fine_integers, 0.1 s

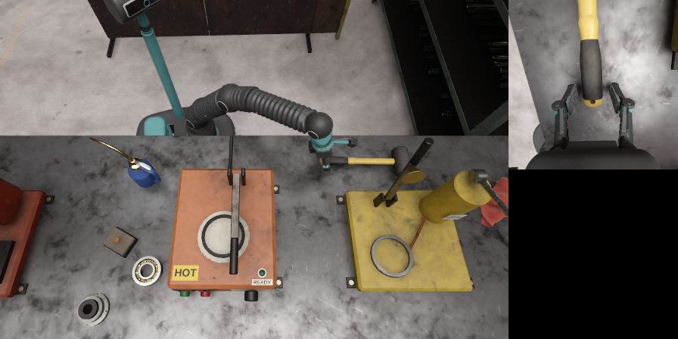R 541 -457 18, 29 -6 -96, -22 -98 0, 56. Camera 208 -902 994, 6 42 -91, 99 -16 0
54065,-45679,1782,30599,-3345,4588,5590

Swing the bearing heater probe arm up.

53761,-45763,2613,30465,-3375,4704,5589
